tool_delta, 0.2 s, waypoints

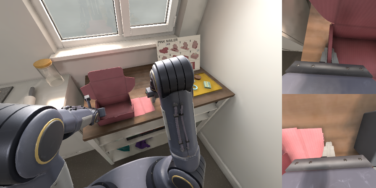R 88 584 480, 0 100 0, 95 0 30, 0. L -265 569 368, -18 80 58, 96 0 29, 9. Base. Head -18 47. Camera 1356, 0 73 68, 100 0 0

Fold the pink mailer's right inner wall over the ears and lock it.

R501489502500500499501 L498500502500501500498 B500500500 E501500
